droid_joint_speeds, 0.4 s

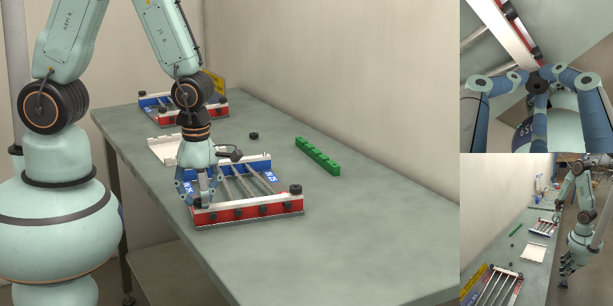R joints 37 15 140 7 21 121, 248 -189 67, 0 0 -100, -96 -28 0, 22, tips 0 -18 145, 19 2 145, -13 15 145. Torso joints 317. Base. Camera -149 -1251 623, 38 85 -37, 91 -42 -4

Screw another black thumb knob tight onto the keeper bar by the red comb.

[0.00, 0.00, 0.00, 0.00, 0.00, 0.01, 0.81, 0.000, -0.036, 0.014, 0.066, -0.016, 0.023, -0.022, 0.063, 0.023, 0.000, 0.000, 0.000, 0.000]
